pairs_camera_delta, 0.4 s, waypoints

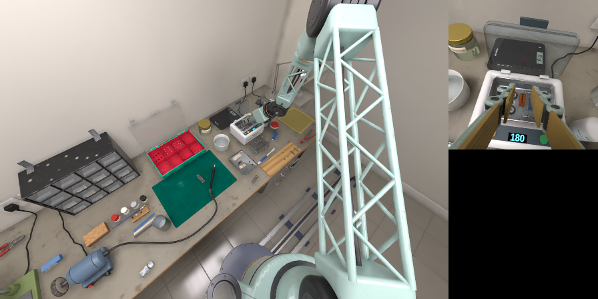R 164 -211 1169, -39 4 92, 78 -52 35, 35. Base. Camera 1758, 0 -56 -83

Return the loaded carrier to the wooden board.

position x=+0 y=+18 z=+29 rotation rx=+0.1 ry=+0.2 rz=-0.1 | base forward=+0 left=+0 turn_left=+0.0
